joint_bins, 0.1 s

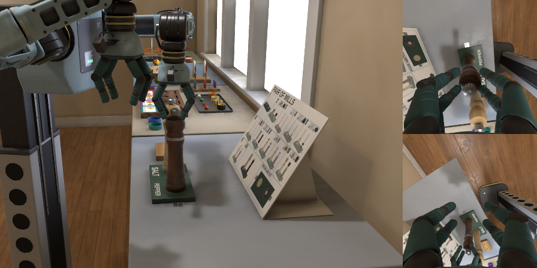R joints 117 95 -89 130 -73 112 51, 314 -361 342, 0 0 -100, -98 21 0, 48, tips 18 -32 131, 19 32 131, -19 32 131, -19 -32 131. L joints 92 -7 -87 80 -88 93 -89, 379 -131 247, -1 0 -100, -100 -6 1, 32, tips 19 25 131, 19 -24 131, -19 -24 131, -19 24 131. Torso joints 751. Base. Camera 572 -1211 542, -10 95 -31, 99 11 1

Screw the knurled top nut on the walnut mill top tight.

128 128 128 128 128 128 128 110 128 128 128 128 128 128 128 128 128 128 128 128 128 129 128 127 127 128 169 74 128 128 128 128 128 128 128 128 128 128 128 128 128 128 128 128
